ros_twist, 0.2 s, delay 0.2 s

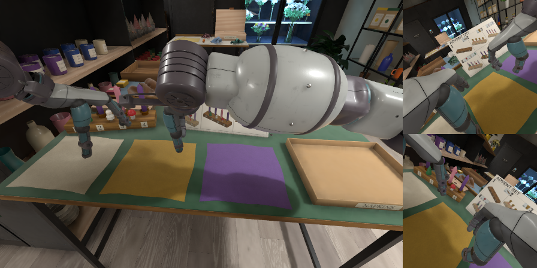R 660 101 126, 1 0 -100, 98 22 1, 44, tips 21 25 153, 30 90 155, 5 90 154. L 638 294 147, -1 -12 -99, -95 30 -3, 119, tips 21 13 152, 30 -130 154, 6 -130 154. Base. Head 4 37. Camera 264 6 447, 80 6 -60, 7 -100 0

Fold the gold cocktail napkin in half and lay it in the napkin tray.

right_twist: {linear: {x: 0.000, y: 0.000, z: 0.000}, angular: {x: 0.00, y: 0.00, z: 0.00}}
right_gripper: {position: 0.044}
right_thumb: {thumb_x: 0.000, thumb_y: 0.000, thumb_z: 0.000}
right_index: {index_x: 0.000, index_y: 0.000, index_z: 0.000}
right_middle: {middle_x: 0.000, middle_y: 0.000, middle_z: 0.000}
left_twist: {linear: {x: 0.017, y: -0.029, z: -0.011}, angular: {x: 0.11, y: 0.02, z: 0.05}}
left_gripper: {position: 0.119}
left_thumb: {thumb_x: 0.000, thumb_y: 0.000, thumb_z: 0.000}
left_index: {index_x: 0.000, index_y: 0.000, index_z: 0.000}
left_middle: {middle_x: 0.000, middle_y: 0.000, middle_z: 0.000}
cmd_vel: {linear: {x: 0.000, y: 0.000}, angular: {z: 0.00}}
head: {pan: 0.00, tilt: 0.00}
